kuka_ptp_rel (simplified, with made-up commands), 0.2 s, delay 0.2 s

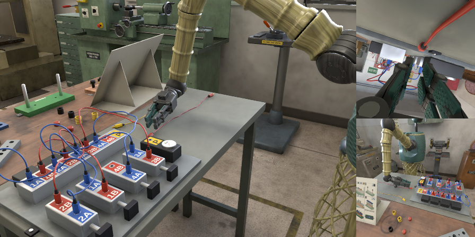R joints 149 50 -58 109 80 -81 13, 459 -694 61, 86 44 -27, -46 89 0, 21. Torso joints 635. Camera 1036 171 548, -57 -71 -42, -77 63 -1

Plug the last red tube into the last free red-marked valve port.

PTP_REL {A1 -0.59, A2 1.06, A3 1.08, A4 -0.25, A5 0.04, A6 0.94, A7 -0.84}
GRIP(21.5)
